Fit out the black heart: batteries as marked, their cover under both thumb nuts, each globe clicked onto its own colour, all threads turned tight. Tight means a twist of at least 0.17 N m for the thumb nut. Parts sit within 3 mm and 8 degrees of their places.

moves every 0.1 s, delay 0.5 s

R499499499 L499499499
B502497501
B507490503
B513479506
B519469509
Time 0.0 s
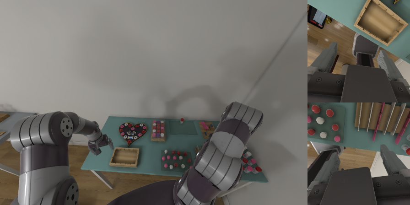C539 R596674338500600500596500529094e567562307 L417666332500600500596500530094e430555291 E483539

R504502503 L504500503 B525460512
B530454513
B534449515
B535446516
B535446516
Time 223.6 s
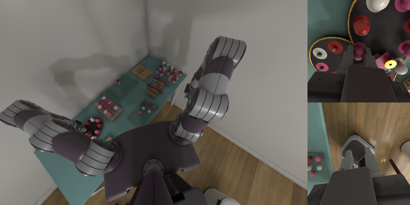C563 R564674350500600500592500461028e553555320 L355715296500600500593500464025e376592285 E483563

L500498499
L500490499
L501479500
L506469502
L513465506500500500504
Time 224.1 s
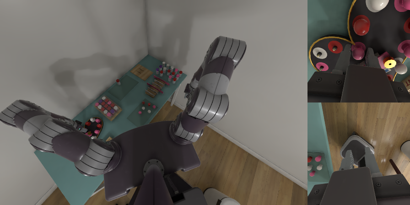C563 R564674350500600500592500461028e552555320 L354714296500600500593500464036e376592285 E483563

L528469514500499500500
L543478522500498499500
L553487527
L558494529500499499500
L559498530500499499500
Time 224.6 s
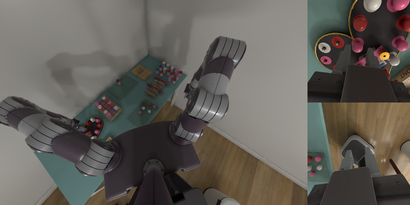C563 R564674350500600500592500461028e552555320 L356705296500600501593500464036e378585285 E483563

L559499530500498499500
L559500529
L560500530500498500500
L559500530
L559499531500498499500
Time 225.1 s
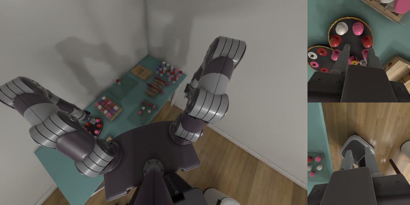C563 R564674350500600500592500461028e552555320 L380696310500600500594500467040e392572296 E483563

L560500530
L560500530501499499500
L559500530501499499500
L559499530501498499500
L559500531
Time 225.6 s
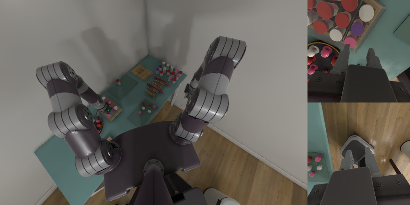C563 R564674350500600500592500461028e552555319 L411696326499600500595500470040e415571312 E483563

L559500530500498499500
L559503529
L556506528501499499500
L547514524501499499500
L534520517
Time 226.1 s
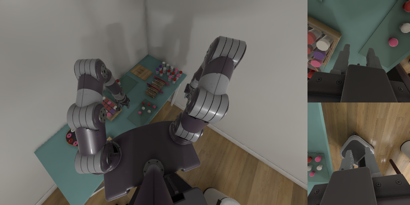C563 R564674350500600500592500461028e552555319 L442696343499600500596501473040e441573320 E483563

L519523509501499498500
L506520502
L501512500
hold
L500500499
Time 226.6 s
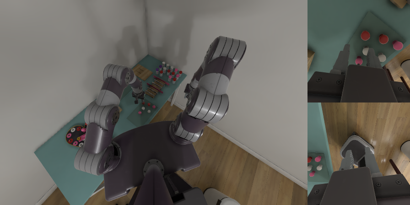C563 R564674350500600500592500461028e551555319 L469701358499600499597501475040e461582322 E483563

L499500499500500500500
hold
L499499499
hold
hold
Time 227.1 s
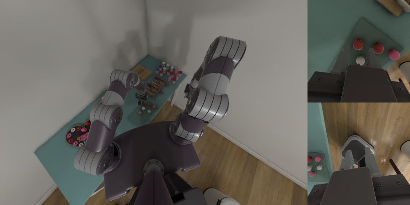C563 R564674350500600500592500461028e552555319 L473708359500600500597500475040e464591324 E483563

hold
L499499498
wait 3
L499509499
L499519500
L499523500
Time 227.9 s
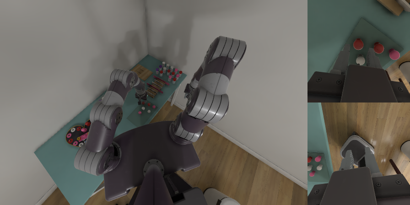C563 R564674350500600500592500461028e552555319 L472708359500600500597500475040e464591324 E483563

L499520499
L499512499
L500503499
hold
L500499499500500500460
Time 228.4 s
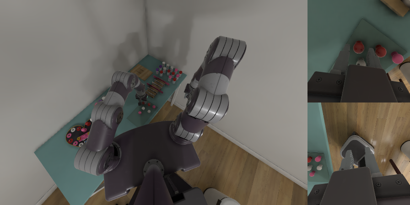C563 R564674350500600500592500461028e551555319 L472713360500600500597500475040e464594325 E483563

L499499499
hold
hold
hold
hold
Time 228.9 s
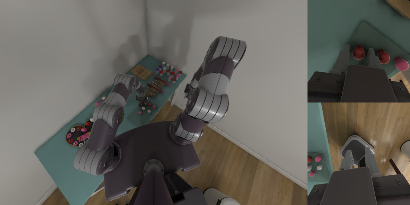C563 R564674350500600500592500461028e552555319 L472718360500600500597500475040e464600326 E483563

L500489499
L499477499
L495465497
L487458493
L470461486
L454471479
L443484474
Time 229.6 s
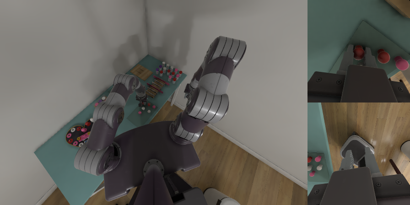C563 R564674350500600500592500461028e552555319 L472716359500600500597500475025e464598326 E483563

L437493471500499501500
L435498470
L436500470
L436500470
L436500470
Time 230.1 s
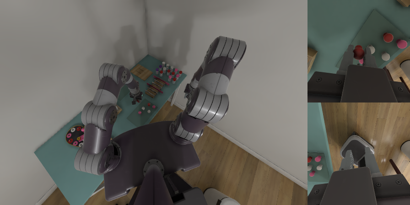C563 R564674350500600500592500461028e551555319 L461698354501600501597499475025e456579322 E483563

L436500469
L436500469
L435500469
L436500470
L436500470499499501500
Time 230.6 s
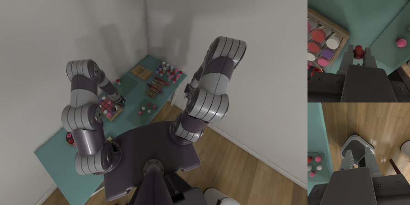C563 R564674350500600500592500461028e552555319 L428696339501600501597499476025e432573318 E483563

L436499470
L436500470
L436500469
L436501470
L438503470
